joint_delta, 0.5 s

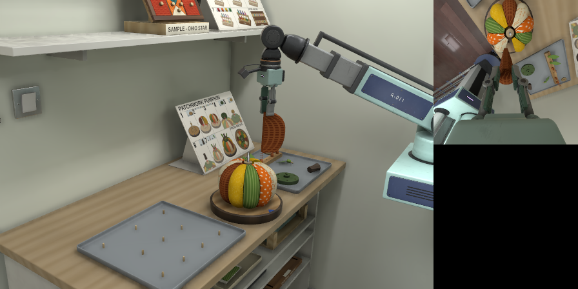R joints -31 113 69 69 0 -113 -29, 523 282 343, 0 1 -100, 86 -50 0, 24. Torso joints 666. Base. Camera -81 1462 661, 53 -79 -32, -82 -56 2

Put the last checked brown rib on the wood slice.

R509393490490496604498476 B500500500
